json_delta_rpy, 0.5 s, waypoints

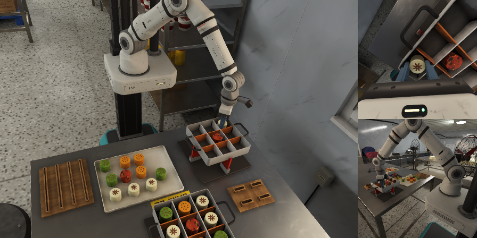R 554 280 121, 0 1 -100, 75 -66 0, 39. Base. Camera 1299 -291 933, -67 32 -67, 36 93 8

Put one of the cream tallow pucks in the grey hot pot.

{"arm": {"position": {"x": 0.2, "y": 0.1, "z": -3.3}, "grip": 0.49}, "base": {"forward": 0.1, "left": 0.0, "turn_left": 0.0}}
